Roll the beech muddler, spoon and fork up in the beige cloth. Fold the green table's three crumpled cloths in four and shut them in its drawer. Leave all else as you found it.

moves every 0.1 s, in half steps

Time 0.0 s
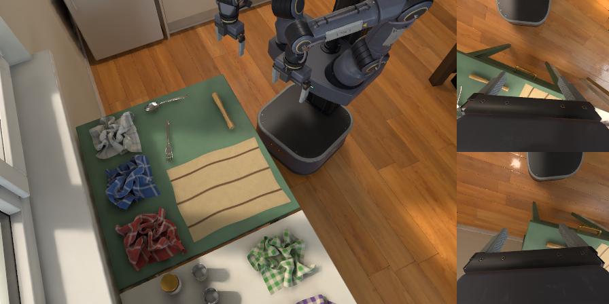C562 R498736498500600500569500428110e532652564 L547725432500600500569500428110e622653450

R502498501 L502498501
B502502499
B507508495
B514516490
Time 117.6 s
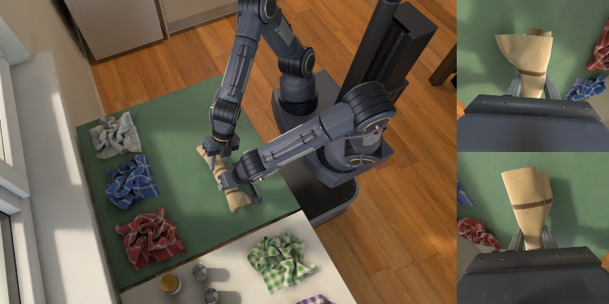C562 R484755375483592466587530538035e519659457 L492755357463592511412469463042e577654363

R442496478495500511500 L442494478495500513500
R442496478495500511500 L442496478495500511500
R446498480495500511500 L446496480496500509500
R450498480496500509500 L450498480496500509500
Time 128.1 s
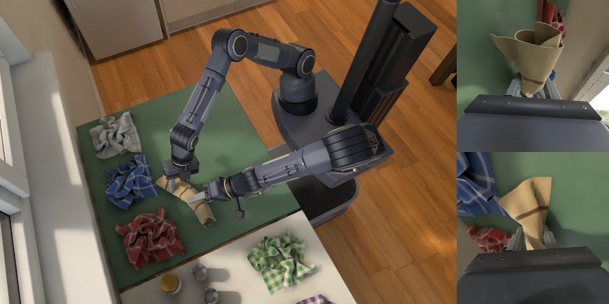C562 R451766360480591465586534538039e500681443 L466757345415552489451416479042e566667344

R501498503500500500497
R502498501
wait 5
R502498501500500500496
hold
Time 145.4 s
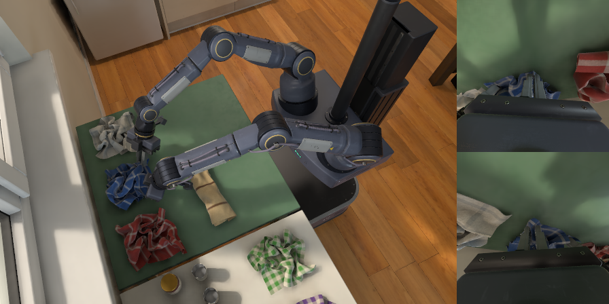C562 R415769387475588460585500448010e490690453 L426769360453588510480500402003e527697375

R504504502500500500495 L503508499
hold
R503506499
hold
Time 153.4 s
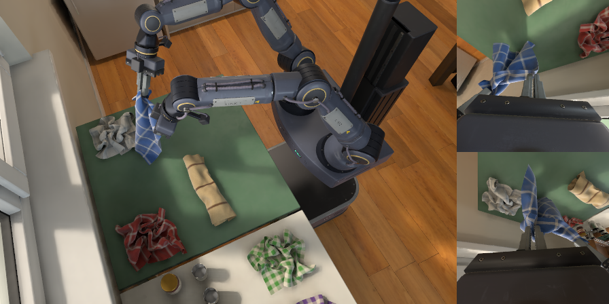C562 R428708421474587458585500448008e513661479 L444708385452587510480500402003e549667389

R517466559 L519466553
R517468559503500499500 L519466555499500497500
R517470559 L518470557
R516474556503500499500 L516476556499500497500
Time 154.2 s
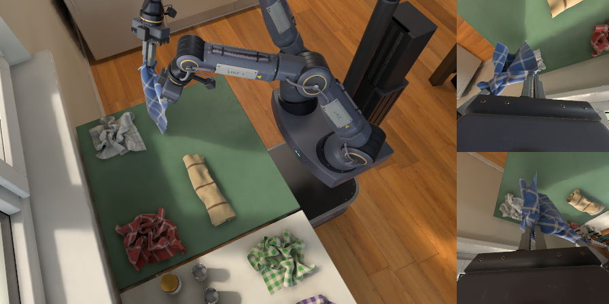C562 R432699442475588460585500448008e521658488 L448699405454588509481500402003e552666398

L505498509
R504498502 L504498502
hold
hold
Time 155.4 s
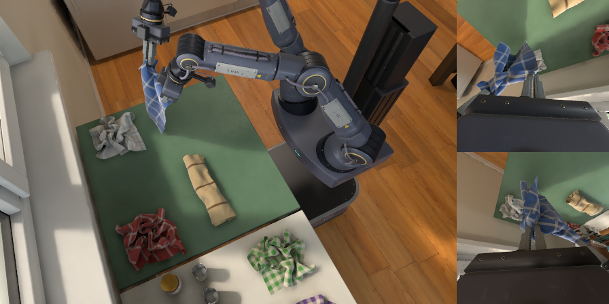C562 R432699443476588460585499448008e521658488 L449699406454588509480500402003e552666398

hold
hold
hold
hold
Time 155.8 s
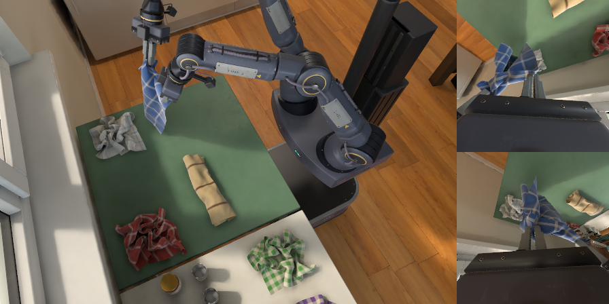C562 R432699443476588460585499448008e521658488 L449699406454588509480500402003e552666398

hold
hold
hold
hold
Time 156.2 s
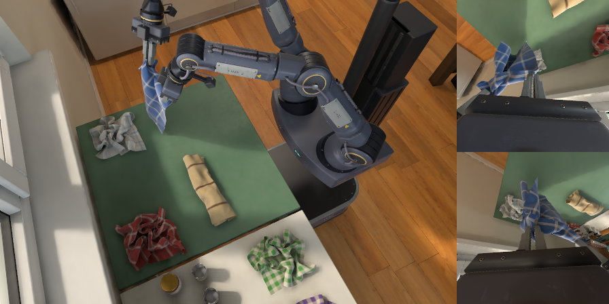C562 R432699443476588460585499448008e521658488 L449699406454588509480500402003e552666398

hold
hold
hold
hold
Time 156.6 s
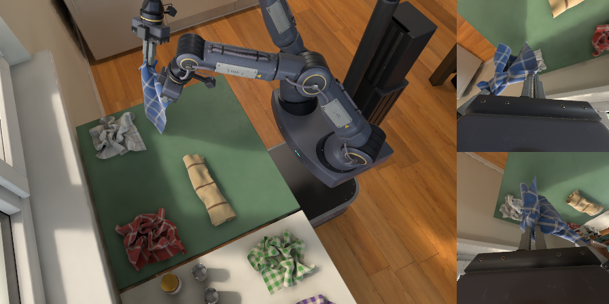C562 R432699443476588460585499448008e521658488 L449699406454588509480500402003e552666398

hold
hold
hold
hold
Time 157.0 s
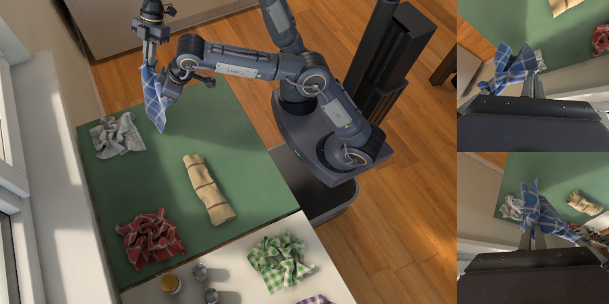C562 R432699443476588460585499448008e521658488 L449699406454588509480500402003e552666398

hold
hold
hold
hold
R503498499502500501500 L504498500501500498500
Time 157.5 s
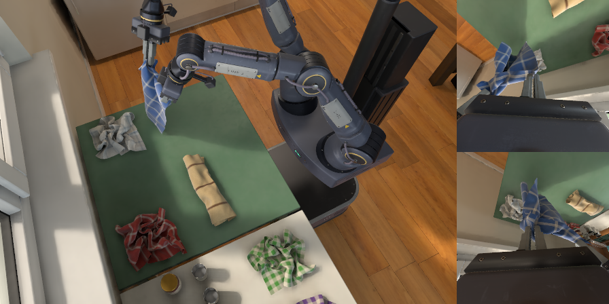C562 R432699443476588460585499448008e521658488 L449699406454588509480500402003e552666398

R504498500504502500500 L505498498500500496500
R504496502505502498500 L505498498498498495500
R504496502506502496500 L506498496499498493500
R503498503509504495500 L506498496497498490500
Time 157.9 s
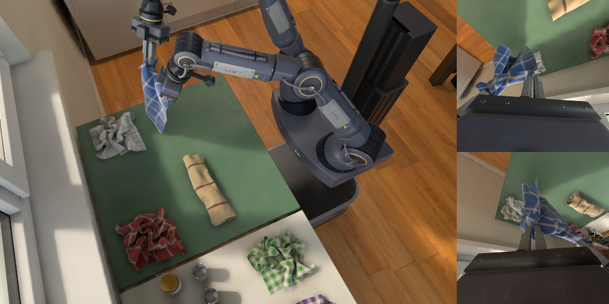C562 R432699443477590463585500447008e520658487 L449699406457590508481500402003e549669398

R503498503511504494500 L505498493498496488500
R503498503511504494500 L507498494498496488500
R503498503509504493500 L506496496498496488500
R504498506509506493500 L508498497498496488500
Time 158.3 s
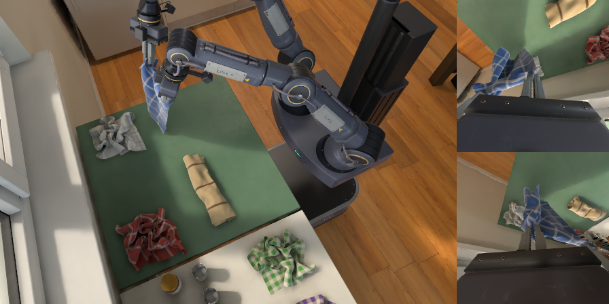C562 R432699444480593470583500445008e518659484 L450699405464593506484500401003e541676396

R504498506511506494500 L509502495497496490500
R505498504511504494500 L509502495
R505496504509504493500 L509502495499498497500e488518493
R503496508509504495500 L510500496501498498500
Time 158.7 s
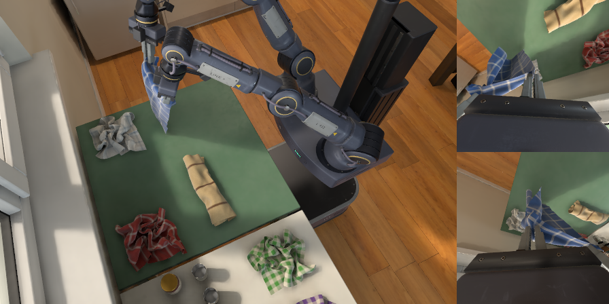C562 R433699445484596479581500441008e515660481 L451699405470595504486500401003e535683394

R502498505508504497500 L506502496501500498500
hold
R503498499497498501500 L505500498500500500500
R501500498497498503500 L505498498
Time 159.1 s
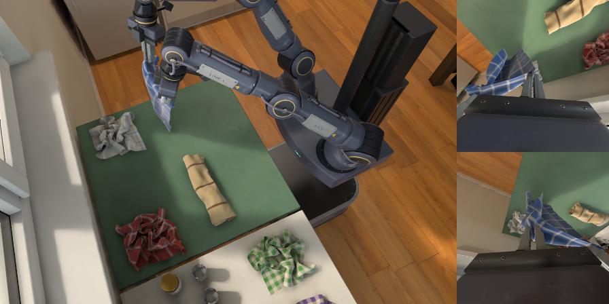C562 R433699446486597481581500441008e514661480 L451699404471595505486500401003e535684393

hold
hold
hold
hold
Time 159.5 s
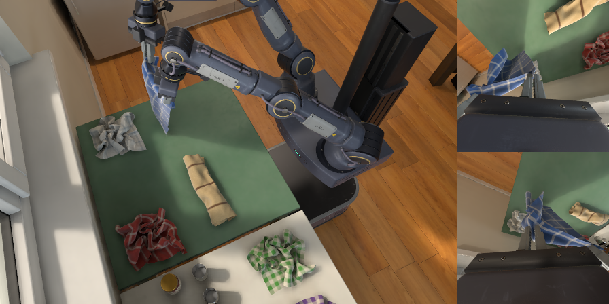C562 R433699446485597480581500441008e514661480 L451699404470595505486501401003e535684393

hold
hold
hold
hold
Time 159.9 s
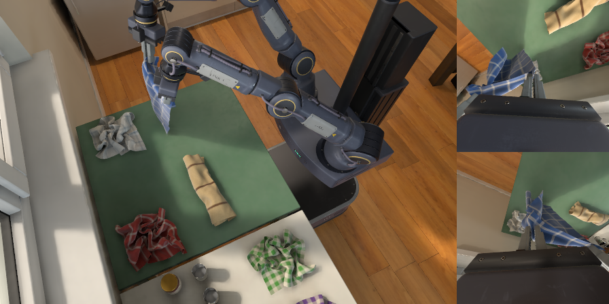C562 R433699446485597480581500441008e514661480 L451699404470595505486501401003e535684393

hold
hold
hold
hold
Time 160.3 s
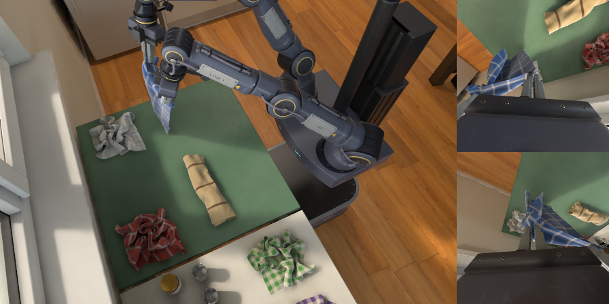C562 R433699446485597480581500441008e514661480 L451699404470595505486501401003e535684393

hold
hold
hold
hold
R502498501499502502500
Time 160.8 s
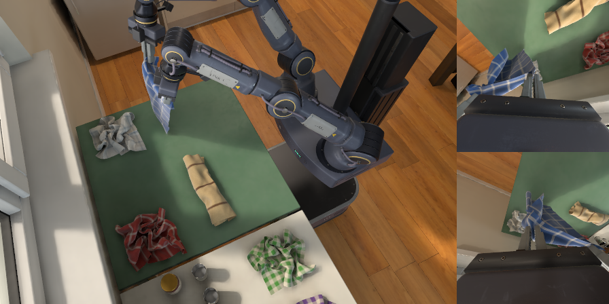C562 R433699446485597480581500441008e514661480 L451699404470595505486501401003e535684393

R502498501499504502500 L504498500499500502500e511486505
R503500503500510500500 L504496502498500504500e522472509
R502502505503514499500 L505496504500502504500e526468511
R500504506503518499500 L504496506501502507500e527468509
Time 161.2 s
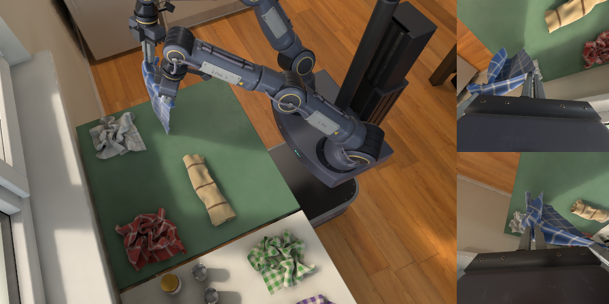C562 R433699446484597480577500437008e515660481 L451699405469595504486500401003e539679395

R500506506503522499500 L501496507501502509500
R501506509503526497500 L503494510501502509500
R501506509503526499500 L501494509501502509500
R500508506501526498500 L501496509501502509500
